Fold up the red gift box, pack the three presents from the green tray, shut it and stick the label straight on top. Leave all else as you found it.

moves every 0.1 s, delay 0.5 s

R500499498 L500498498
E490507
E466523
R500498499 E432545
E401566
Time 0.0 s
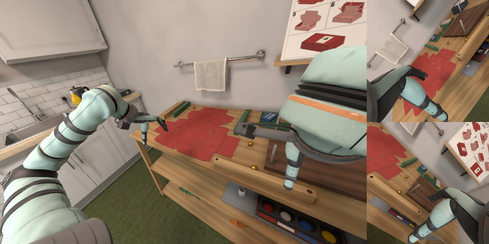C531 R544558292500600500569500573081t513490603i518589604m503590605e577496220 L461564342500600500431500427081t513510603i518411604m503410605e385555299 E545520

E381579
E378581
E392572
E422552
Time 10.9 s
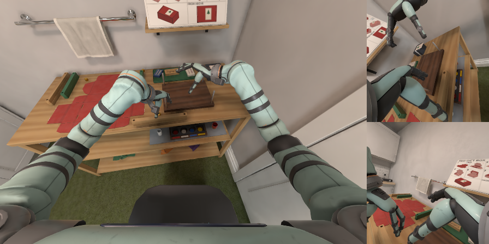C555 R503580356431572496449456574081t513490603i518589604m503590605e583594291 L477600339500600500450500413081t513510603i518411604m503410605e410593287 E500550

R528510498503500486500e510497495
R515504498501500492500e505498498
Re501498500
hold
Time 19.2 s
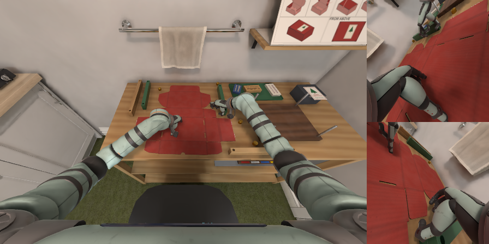C555 R547643370493599508433489573027t513512591i513566591m505537563e587603281 L490643343500600500449500414061t512511603i512412604m505463563e421609276 E500550

R493501500t502500500
R493500499501501501500
R494499499503500504500t504500500
R495496499506500506500
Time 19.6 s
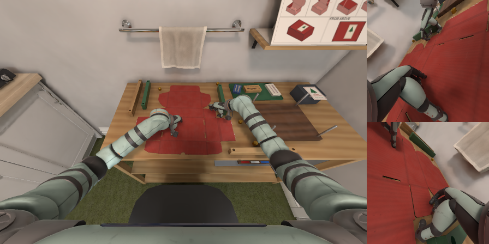C555 R546646370494600507433491573027t512512591i513566591m505537563e586603282 L490643343500600500449500414061t512511603i513412604m505463563e421609276 E500550

R496493499t506501500
R495491499502501502500t507501500 Lt502497501
R494488499t508502499
R494485499t508502499
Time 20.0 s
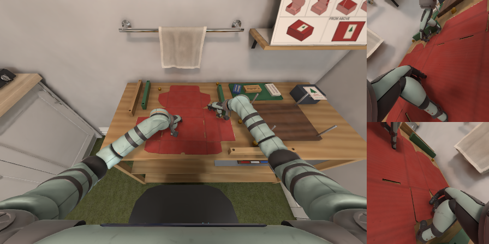C555 R544646370494600507433491574027t510512591i513566591m505537563e585604282 L490643343500600500449500414061t512511603i513411604m505463563e421609277 E500550

R492482499t508502499 Lt503495502
R492482500t501501500
R491482500t497500500 L500502499t503494502
R489482500
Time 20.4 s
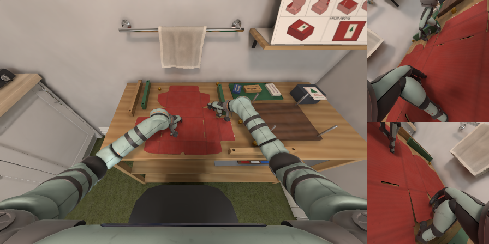C555 R543644370489599512433483573028t510511591i513566591m505537563e585605280 L490643342500600500449500414063t512512603i513411604m505463563e421609276 E500550

R485484500t497499500 Li501499499
R482486500 Lt502494502
R481490500
R480494500 Li500499499
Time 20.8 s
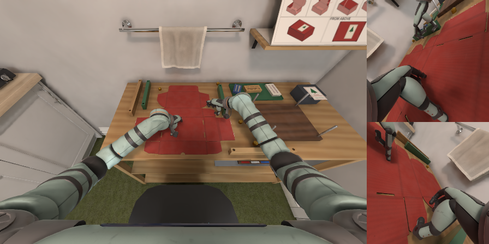C555 R541637370489599513434483573026t517513590i513566591m505537563e587604281 L490643342500600500449500414063t513512603i513410604m505463563e422609276 E500550

R481500502 Lt502493502
R483507504
R483508503 Li501499499
R480506501
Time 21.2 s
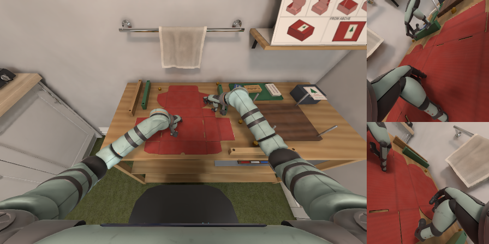C555 R534631370489599513434483573026t513512590i513566591m505537563e585603283 L490643342500600500449500414062t513512603i513410604m505463563e421609276 E500550

R480507500 Li501499499
R483509500 Lt503492502i501499499
R485511500 Li501499499
R487512500 Li501499499
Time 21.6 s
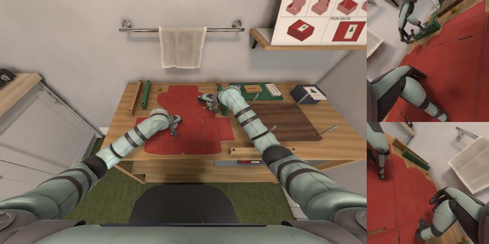C555 R526631371489599513434483573027t513512590i513566591m505537563e580603285 L490643342500600500449500414062t513512603i513411604m505463563e421609276 E500550

R490511499 Li500498499
R493510499 Lt502492502
R495509499
R498507500 Li501498498
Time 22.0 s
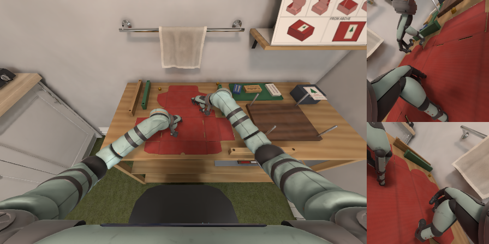C555 R518635372489599513434483573027t513512590i513566591m505537563e574603287 L490643342500600500449500414062t513512603i513411604m505463563e422609276 E500550

R499503500 Lt502494501i501498498
Lt502495500i501497498
hold
hold
